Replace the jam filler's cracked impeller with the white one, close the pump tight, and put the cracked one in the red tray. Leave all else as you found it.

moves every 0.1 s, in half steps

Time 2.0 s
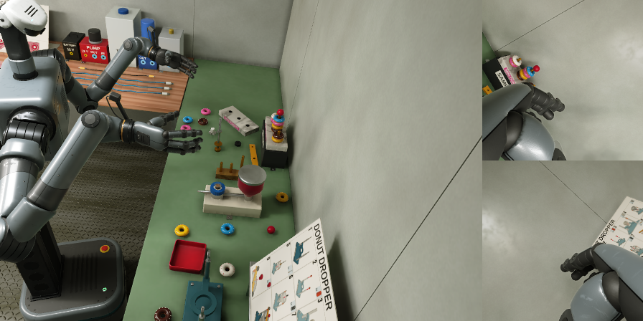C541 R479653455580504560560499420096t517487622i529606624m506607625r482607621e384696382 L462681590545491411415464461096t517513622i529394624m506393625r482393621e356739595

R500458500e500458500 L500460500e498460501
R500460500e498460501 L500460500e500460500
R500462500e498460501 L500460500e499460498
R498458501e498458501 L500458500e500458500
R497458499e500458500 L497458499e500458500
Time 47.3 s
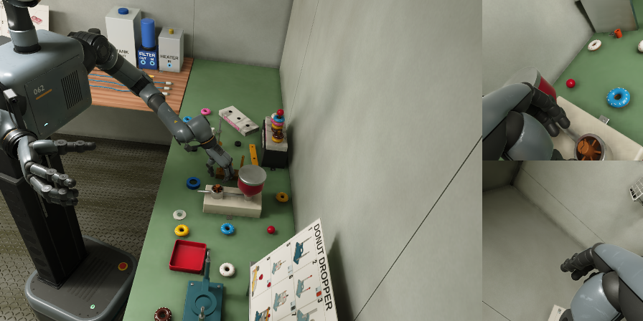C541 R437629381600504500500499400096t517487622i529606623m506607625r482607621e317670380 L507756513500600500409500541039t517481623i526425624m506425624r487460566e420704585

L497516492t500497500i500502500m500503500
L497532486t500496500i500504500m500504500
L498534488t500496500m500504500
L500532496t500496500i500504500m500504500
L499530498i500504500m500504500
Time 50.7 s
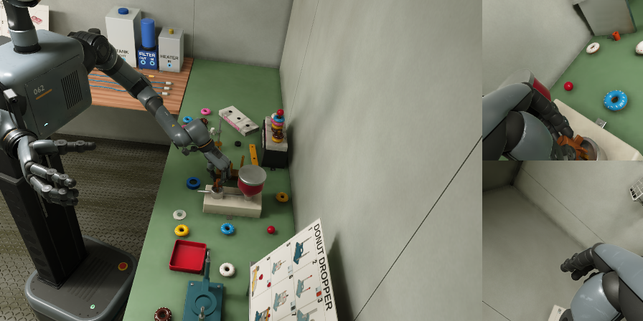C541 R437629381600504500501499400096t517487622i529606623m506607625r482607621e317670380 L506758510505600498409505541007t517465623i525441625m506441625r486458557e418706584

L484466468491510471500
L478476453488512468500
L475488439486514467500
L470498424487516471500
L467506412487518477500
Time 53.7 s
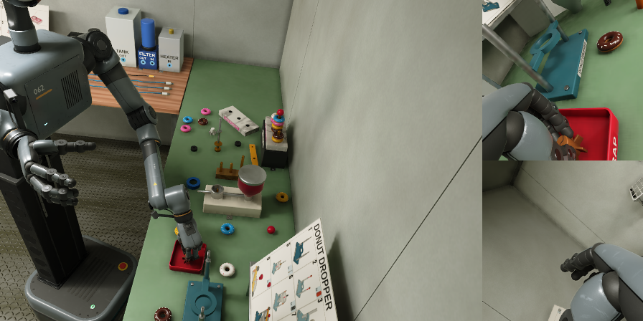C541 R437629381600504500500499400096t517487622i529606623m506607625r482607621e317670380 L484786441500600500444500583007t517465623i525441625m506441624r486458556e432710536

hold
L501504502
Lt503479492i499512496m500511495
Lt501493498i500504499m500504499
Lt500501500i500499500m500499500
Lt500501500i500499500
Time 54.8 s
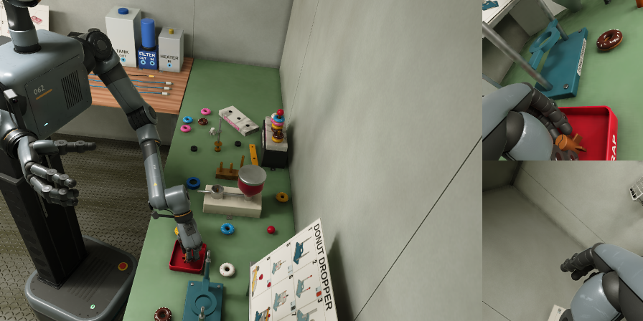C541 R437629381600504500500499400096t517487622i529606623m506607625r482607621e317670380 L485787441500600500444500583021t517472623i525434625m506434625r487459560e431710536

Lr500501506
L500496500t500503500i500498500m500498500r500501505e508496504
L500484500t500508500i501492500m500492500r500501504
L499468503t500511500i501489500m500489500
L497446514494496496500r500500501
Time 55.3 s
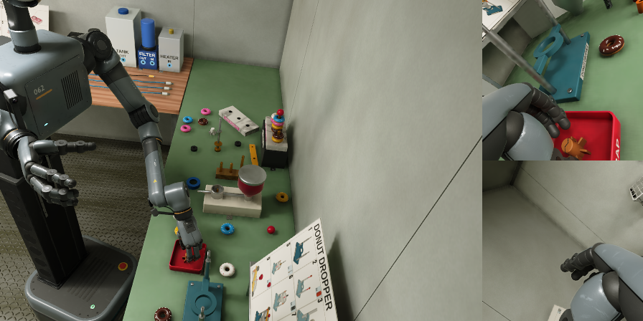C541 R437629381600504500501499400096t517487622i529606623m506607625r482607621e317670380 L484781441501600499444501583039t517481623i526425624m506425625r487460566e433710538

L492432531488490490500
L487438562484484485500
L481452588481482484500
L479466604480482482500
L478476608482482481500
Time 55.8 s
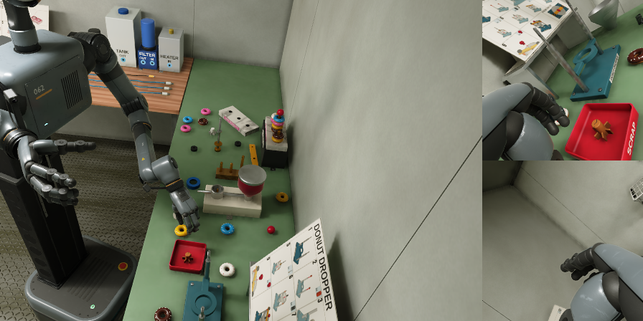C541 R437629381600504501501499400096t517487622i529606623m506607625r482607621e317670380 L481768458515598486435520573044t517484623i526422624m506423625r487460566e419715562

L478486608483482483500
L479490606486480484500
L478492608491480486500
L478494608491480488500
L483496609493480488500
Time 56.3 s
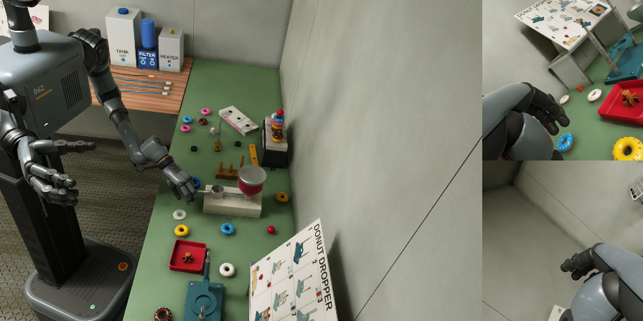C541 R437629381600504501501499400096t517487622i529606623m506607625r482607621e317670380 L476764490533592478427539555044t517484623i526422624m506423625r487460566e388715579

L485496610498480490500
L486496607502480493500e409474512
L486498607502480495500e420472508
L488500607505480496500
L492498605506480498500
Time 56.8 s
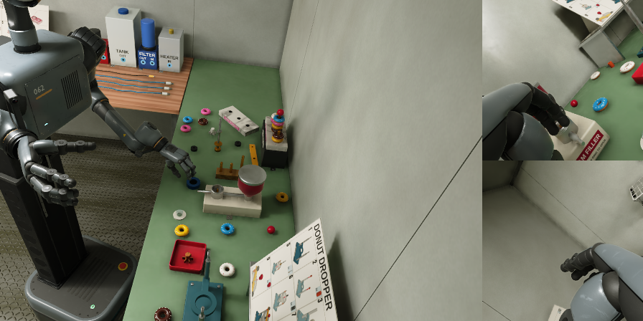C541 R437629381600504500501499400096t517487622i529606623m506607625r482607621e317670380 L472762520541590487420543542044t517484623i526422624m506423625r487460566e364708582

L495498606506478498500
L496500606508478499500
L496500606508480499500
L498500605508480499500
L500502604509478501500
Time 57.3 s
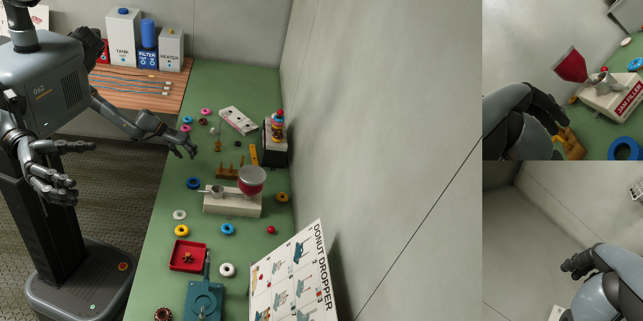C541 R437629381600504500501499400096t517487622i529606623m506607625r482607621e317670380 L471762546543590500414541530044t517484623i526422624m506423625r487460566e351702581

L500502604509478501500
L500502604509480501500
L498502605507480502500
L501500606506478504500e500484523
L503500606505478507500
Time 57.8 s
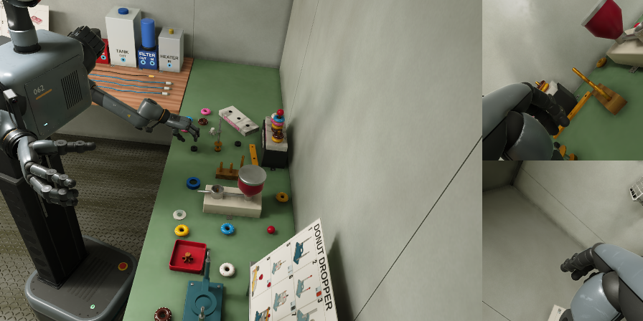C541 R437629381600504500501499400096t517487622i529606623m506607625r482607621e317670380 L471762579539591515408537513044t517484623i526422624m506423625r487460566e348699583

L505500607503480509500
L509502605500480511500
L515502605494482513500
L524504604493482515500
L536506602489482517500
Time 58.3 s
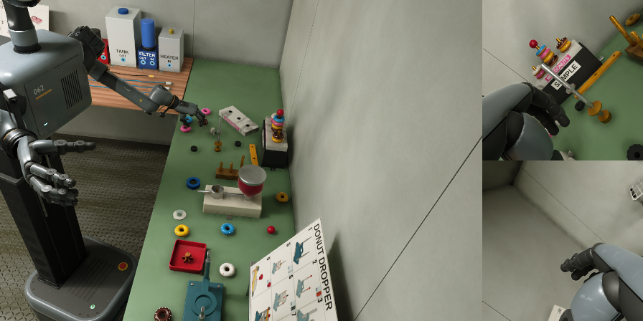C541 R437629381600504501501499400096t517487622i529606623m506607625r482607621e317670380 L475763608525595517403526495044t517484623i526422624m506423625r487460566e358689599

L546508596485482518500e590436577
L562512586484482519500
L571518576484482519500
L568530562484482519500
L557538549485484518500
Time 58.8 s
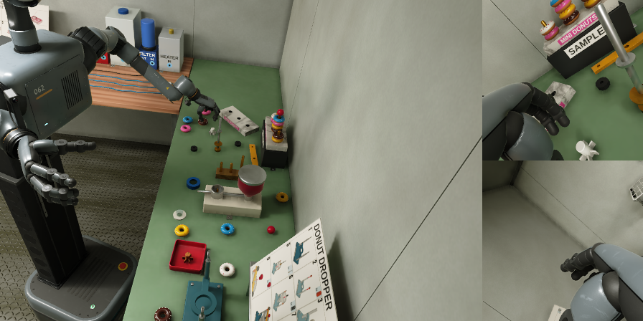C541 R437629381600504500501499400096t517487622i529606623m506607625r482607621e317670380 L492769628506600504403506476045t517484623i526422624m506423625r487460566e388675615

L535536532490488514500
L514530516495492508500
L501520504497496503500
hold
hold
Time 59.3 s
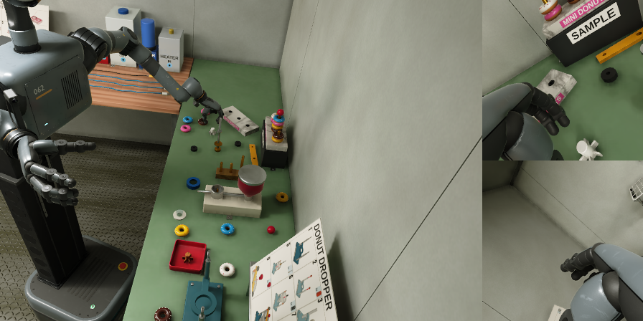C541 R437629381600504500500499400096t517487622i529606623m506607625r482607621e317670380 L495775632500600500404500471045t517484623i526422624m506423625r487460566e401673614

hold
L505518496t500497500i500502500m500503500
L511532494500502500500t500495500i500504500m500505500
L509536495i500504500m500505500
L503532497t500496500i500504500m500505500
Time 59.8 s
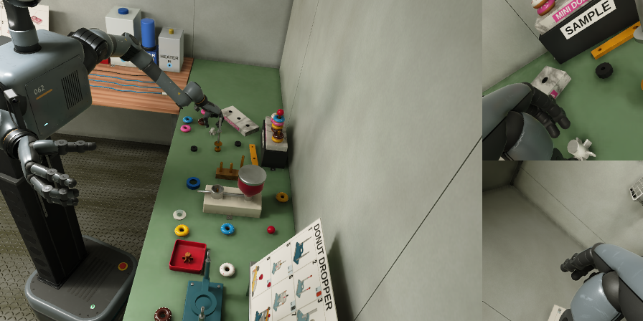C541 R437629381600504500501499400096t517487622i529606623m506607625r482607621e317670380 L496781631500600500404500472036t517479623i526426624m506427625r487460566e403678611

L501530497t500497500i500504500
L500526500t500501500i500499500m500501500
L498516501t500496499i500501500m500502499
L500504500t500499500i500501500m500501500
Lt500498500i500501500m500502500
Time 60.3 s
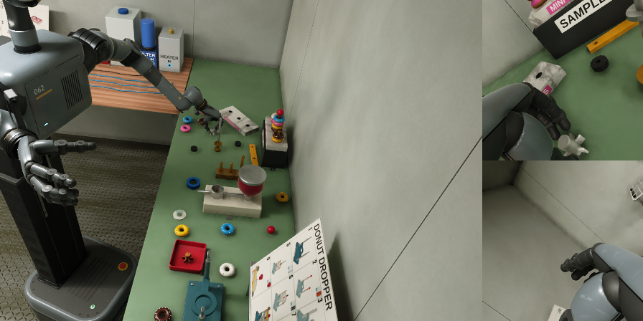C541 R437629381600504500500499400096t517487622i529606623m506607625r482607621e317670380 L496786631500600500404500472030t517476623i526428624m506431624r487460566e404683609

Lt500493499i500503500m500504499r500500498
Lt500497500i500504500m500504500r500500501
Lt500497500m500504500r500500501
Lt500499501i500504500m500503501
Lt500498500i500504500m500504500
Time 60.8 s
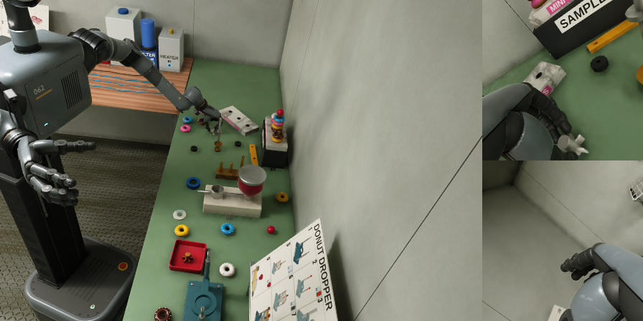C541 R437629381600504500500499400096t517487622i529606623m506607625r482607621e317670380 L496786631500600500404500472020t517472623i525434624m506436625r487460567e404683609

Lt500497500i500504500m500505500
Lt500496500i500504500m500505500
Li500504500m500505500
Lt500497500i500504500m500505500
Lt500501500i500504500m500500499
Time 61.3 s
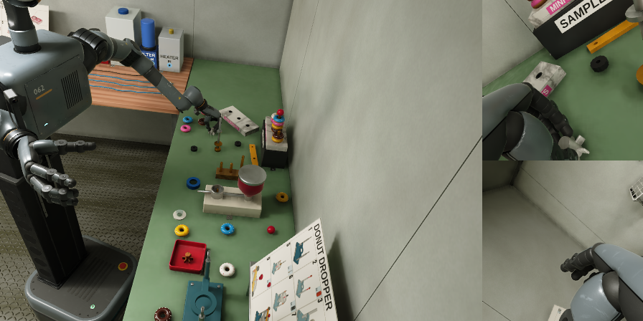C541 R437629381600504500500499400096t517487622i529606623m506607625r482607621e317670380 L496786631500600500404500472012t517469624i525439625m506443625r487460567e404683609

Lt499500500i500501500m500501500
Lt500493498i500501499m500503498r500500499
Lt501487497i500503499m500506498r500500497
Li500504499
Lm500506498r500500497
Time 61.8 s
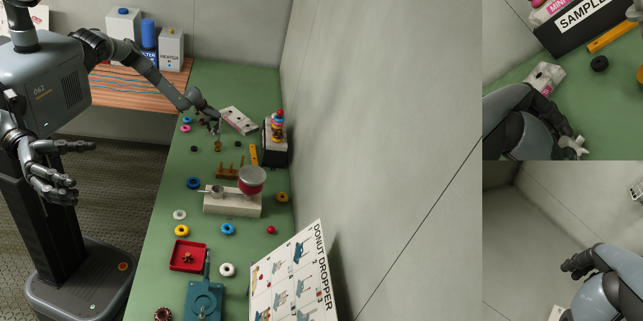C541 R437629381600504500500499400096t517487622i529606623m506607625r482607621e317670380 L496786631500600500404500472009t517467623i525439625m506443625r487460564e404683609

Li500506498r500500497
Lm500507497r500500497
Lr500500497
Lt501489496r500500497
L500498500t501488496
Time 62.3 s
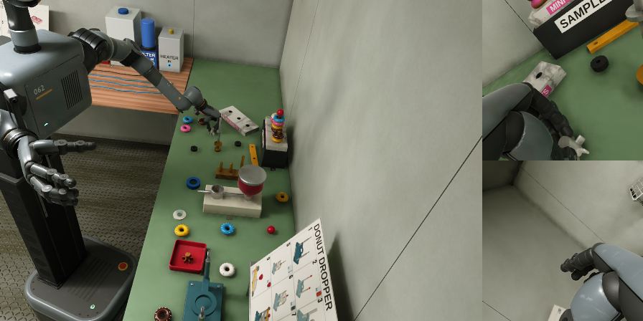C541 R437629381600504500500499400096t517487622i529606623m506607625r482607621e317670380 L496786631500600500404500472009t517467623i525440624m506443625r487460559e404683609

L500482500r500499498
L499464498502502499500r500499498
L493444492508504493500m500507497
L481428484513508484500r500499499
L464426471519510476500t502487496i499506498
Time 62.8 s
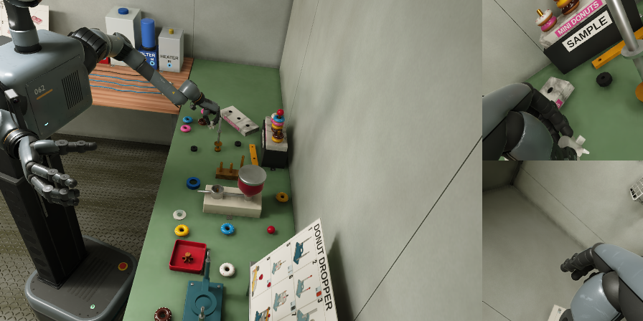C541 R438629381600504500500499400096t517487622i529606623m506607625r482607621e317670380 L495774629506600505403507476009t517467623i525440624m506443625r487459557e394679612

L448428457522512473500t502486496i499507498m500508497r500498499
L434438450523514475500m500508496
L430448438523514476500
L439458422520514478500
L455464408515514482500e415534431
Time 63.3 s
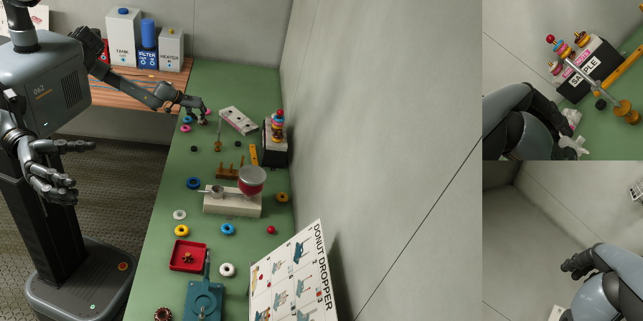C541 R437629381600504500500499400096t517487622i529606623m506607625r482607621e317670380 L478757611531592523406533493009t517467623i525440624m506444624r486457556e360690600

L477472398508516486500e447522449
L495480393501516491500e475516467
L512484393496516495500e498516484
L523488395492518496500e516516496
L532492396492518496500e531518503
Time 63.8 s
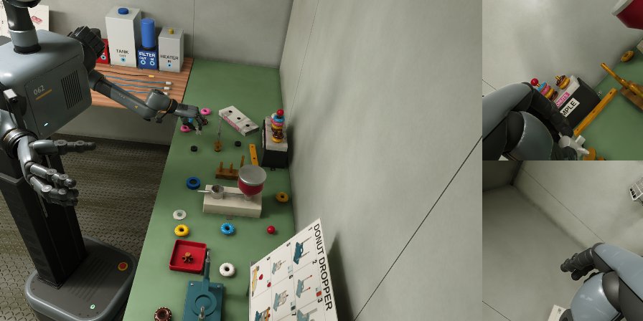C541 R437629381600504500500499400096t517487622i529606623m506607625r482607621e317670380 L480752582541590517409540507009t517467623i525440624m506444624r486457556e354695592

L535494400492518496500
L537494399491518499500
L539494398491516499500
L539494398492516501500
L540494400492518503500
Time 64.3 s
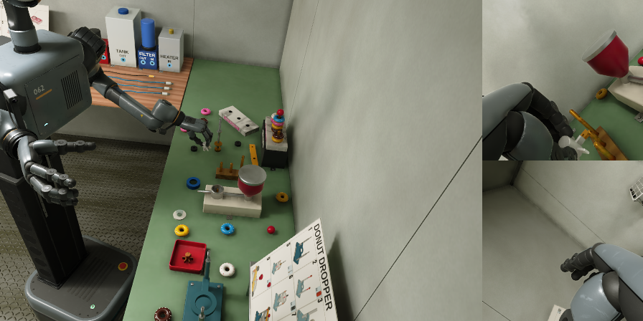C541 R437629381600504500500499400096t517487622i529606623m506607625r482607621e317670380 L491751554543590504411541519009t517467623i525440624m506444624r486457556e368702593

L540494400493518509500
L540494400495516515500
L542496399498516522500e627490519
L542500399500516530500
L541506404502514533500
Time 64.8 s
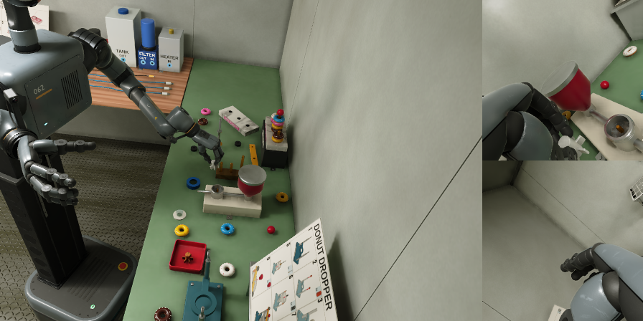C541 R437629381600504500500499400096t517487622i529606623m506607625r482607621e317670380 L500751529527596496409527530009t517467623i525440624m506444624r486457556e398702596

L539514409504514535500
L532526424505514532500
L524538444506512528500
L512540470504506518500
L505534490501502508500
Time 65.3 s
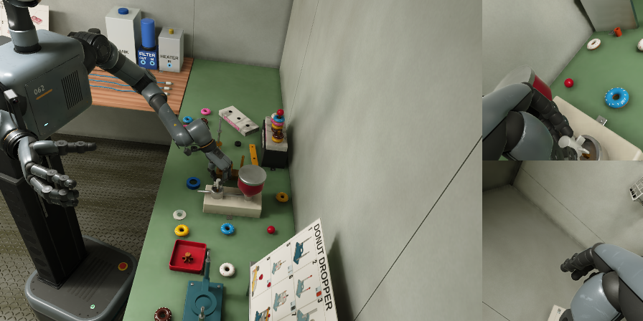C541 R437629381600504500500499400096t517487622i529606623m506607625r482607621e317670380 L507760511500600500408500540009t517467623i525440624m506444624r486457556e423701586

L499520498
hold
hold
hold
L500502500500494500500
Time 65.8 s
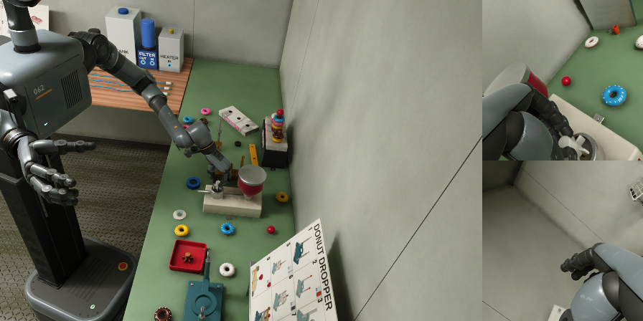C541 R437629381600504500501499400096t517487622i529606623m506607625r482607621e317670380 L507762511500600500408500540009t517467623i525440624m506444624r486457556e423702585

L501506502500490500500
L501508502
L500510500
L500512500
L500514500
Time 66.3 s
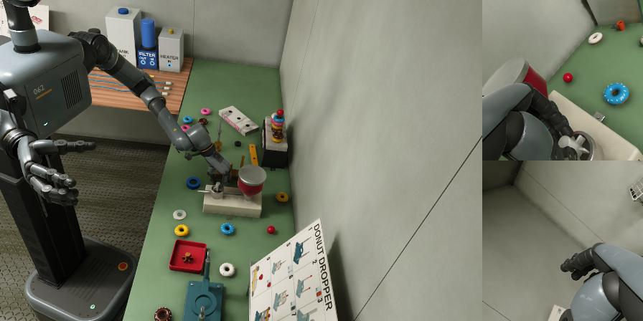C541 R437629381600504500500499400096t517487622i529606623m506607625r482607621e317670380 L507764511500600500407500536009t517467623i525440624m506444624r486457556e422704583

L500510500
hold
hold
L500506500500498500500t502480493i499509496m500509495
L500510500t502479492i499510496m500510495
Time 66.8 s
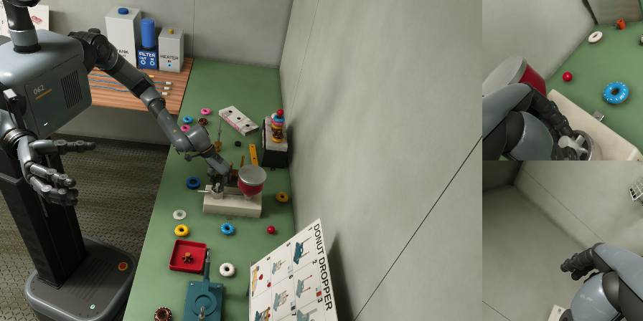C541 R437629381600504500500499400096t517487622i529606623m506607625r482607621e317670380 L507765511500600500406500535008t517467623i525441624m506444624r486457556e422704583

L500512500
L500514500
L500514500
L500514500
L500516500
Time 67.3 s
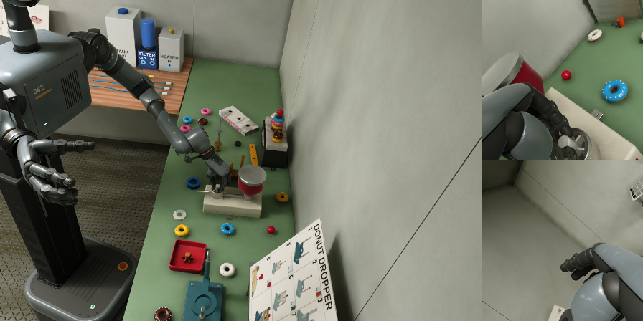C541 R437629381600504500501499400096t517487622i529606623m506607625r482607621e317670380 L507767511500600500406500535008t517467623i525441624m506444624r486457556e421705582

L501520502
L501524502
L502502499
L503502501501500502500
hold
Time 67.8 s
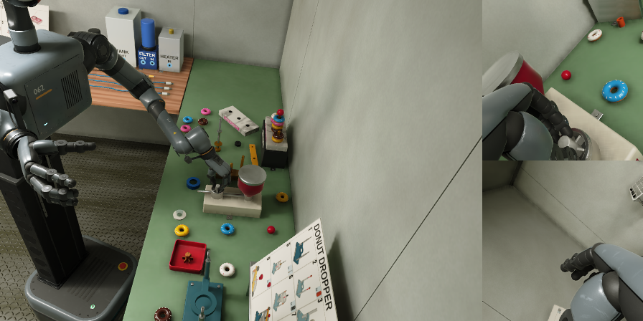C541 R437629381600504500501499400096t517487622i529606623m506607625r482607621e317670380 L507767511500600500406500535008t517468623i525441624m506445624r486457556e421705582

hold
hold
hold
L500504500t501485495i499506498m500507497
Lt500495499i500502499m500502499
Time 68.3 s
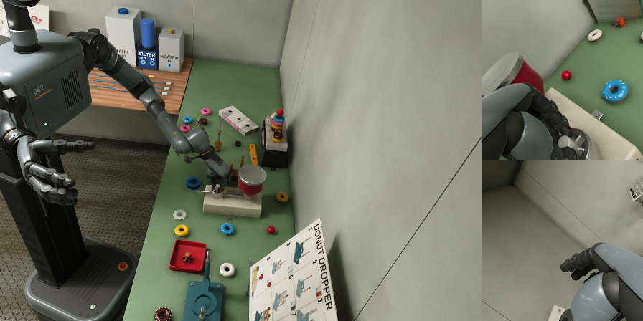C541 R437629381600504500500499400096t517487622i529606623m506607625r482607621e317670380 L507767511500600500406501535008t517468623i525441624m506444624r486457556e421705582

Lt500501500i500499500m500499500
Lt500501500i500499500m500499500
Lt500502500i500498500m500498500
Lt500502500i500497500m500498500
Lt500503500i500496500m500496500
Li500498500
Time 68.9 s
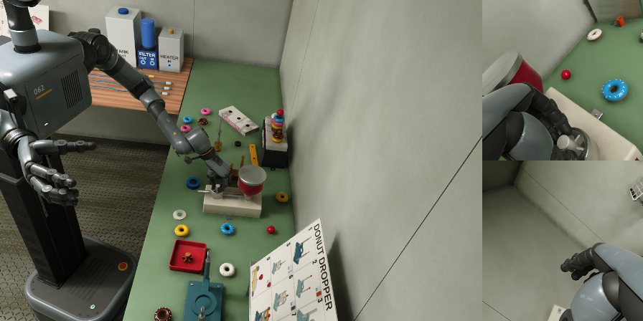C541 R437629381600504500500499400096t517487622i529606623m506607625r482607621e317670380 L507768511500600500406500535016t517471623i525436624m506440624r486457556e421705582

L500496500t500504500i500498500m500496500r500501501
L498480501t500511500i501492500m500489500r500501505
L496462500t500517501i501487501m500484501r500501505
L486452497499502496500t500510501r500501505
L470452488497504491500t500504500r500501505
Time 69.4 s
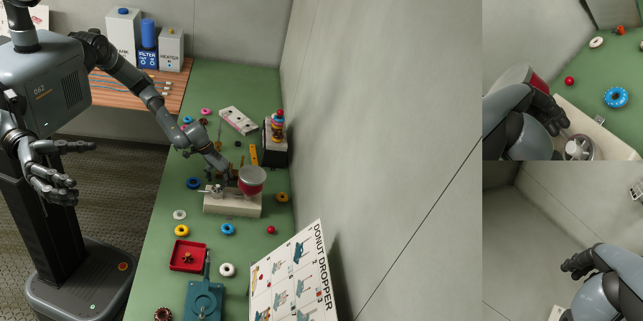C541 R437629381600504500500499400096t517487622i529606623m506607625r482607621e317670380 L506761510501600499407502536043t517485624i526425625m506425625r487458561e421704584

L444470476496506489500t500499500m500498500r500501504
L424494466496506489500r500501504
L415516461498508494500
L415530461499508498500
L420542463498508501500
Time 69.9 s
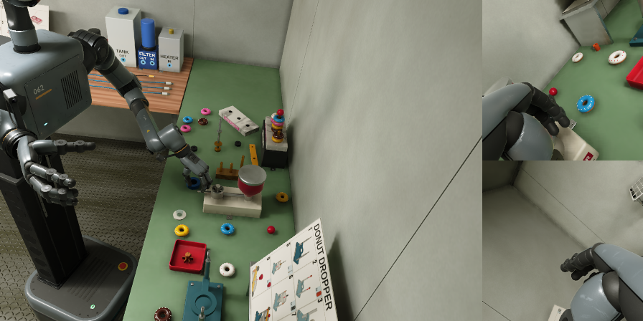C541 R437629381600504500500499400096t517487622i529606623m506607625r482607621e317670380 L484761500509600496410509542044t517484624i526423625m506423625r487460567e408708586

L427548465499506503500e464516490
L438556470503506508500
L453560477506506511500
L473556484506506511500
L489544493505504509500
